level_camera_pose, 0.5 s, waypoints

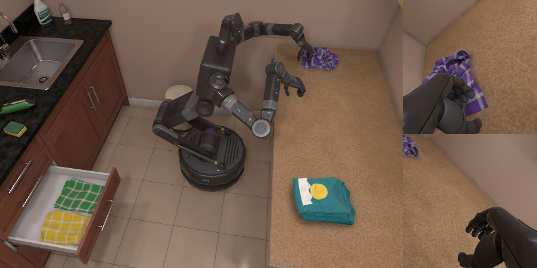R 463 1141 1263, 14 99 1, 99 -14 8, 39, tips 15 20 125, 21 74 125, 4 74 125, -13 74 122, -28 77 109. L 636 1254 1710, -10 99 0, -99 -10 5, 39, tips 15 -20 124, 21 -74 125, 4 -74 125, -13 -74 122, -28 -77 110. Base. Camera 2130, -2 76 65, 100 3 0
R616785566514599501599486508039t500500500i500500500m500500500r500500500l500500500 L659814677490599500401490505039t500500500i500500500m500500500r500500500l500500500 B500500500

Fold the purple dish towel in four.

Rr500499500 L659824678490599500401490505039t500499500r500501500
